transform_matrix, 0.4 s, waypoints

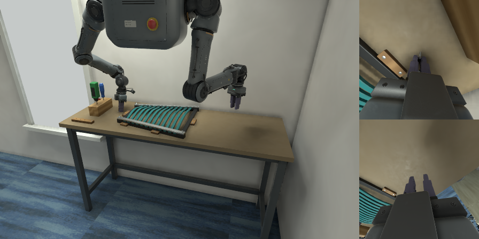R 301 -391 152, 0 0 -100, -61 -79 0, 23. L 351 396 15, -10 10 -99, 72 69 0, 10. Base. Camera -970 -414 641, 87 25 -42, 27 -96 0
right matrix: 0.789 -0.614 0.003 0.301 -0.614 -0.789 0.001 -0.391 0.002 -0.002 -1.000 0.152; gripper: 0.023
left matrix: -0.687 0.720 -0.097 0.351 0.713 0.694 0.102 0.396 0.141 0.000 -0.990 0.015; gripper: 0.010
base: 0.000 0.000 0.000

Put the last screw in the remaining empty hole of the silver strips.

right matrix: 0.786 -0.619 0.008 0.301 -0.619 -0.786 -0.006 -0.391 0.010 0.000 -1.000 0.152
left matrix: -0.687 0.726 0.032 0.362 0.723 0.679 0.130 0.371 0.073 0.112 -0.991 0.078; gripper: 0.000
